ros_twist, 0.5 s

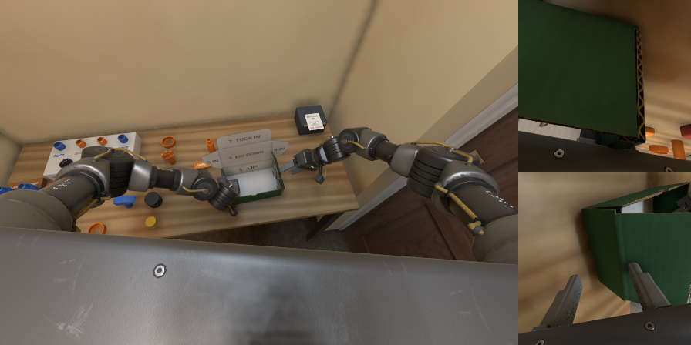R 530 -81 78, -3 68 -73, -27 70 66, 59. L 476 168 27, 56 16 -81, -28 96 -1, 9. Base. Head 4 62. Camera 112 3 834, 47 3 -88, 7 -100 0

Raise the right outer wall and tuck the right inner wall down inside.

right_twist: {linear: {x: -0.009, y: 0.090, z: -0.008}, angular: {x: -0.47, y: -0.50, z: -0.19}}
right_gripper: {position: 0.055}
left_twist: {linear: {x: 0.000, y: 0.000, z: 0.000}, angular: {x: 0.00, y: 0.00, z: 0.00}}
left_gripper: {position: 0.000}
cmd_vel: {linear: {x: 0.000, y: 0.000}, angular: {z: 0.000}}
head: {pan: 0.00, tilt: 0.00}
